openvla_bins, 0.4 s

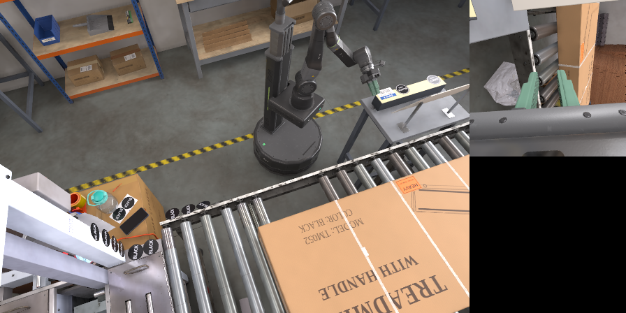R 776 -352 1567, 31 95 -4, 9 -8 -99, 25. Base. Camera 2158, -6 -51 -86

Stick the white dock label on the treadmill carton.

146 69 168 98 138 125 58 128 128 128
